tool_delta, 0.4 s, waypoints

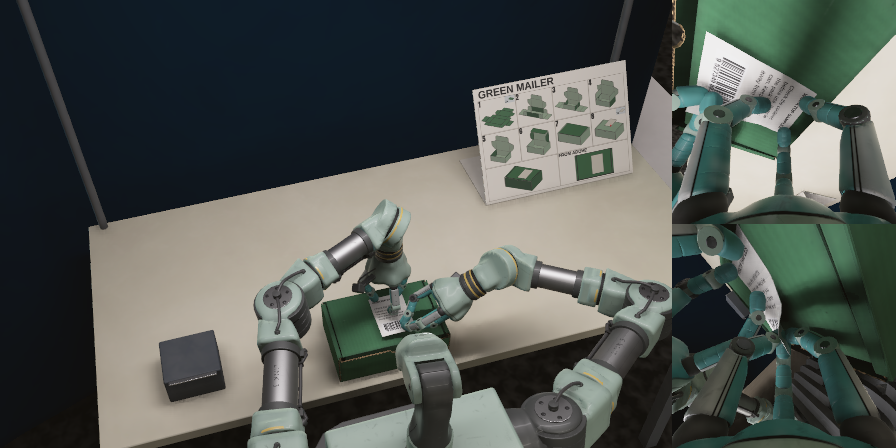R 93 1304 1009, -80 59 -11, 41 40 -82, 0, tips 0 -5 147, 6 4 147, -6 3 145. L 54 1311 1081, 0 100 1, -96 0 27, 40, tips 0 28 146, 23 -12 145, -25 -14 146. Base. Camera 1409, -3 70 71, 100 4 0

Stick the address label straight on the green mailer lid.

R500500500500500500538t500527481i468481471m528484475 L501500508500501500482t500492498i493504498m509505497 B500500500
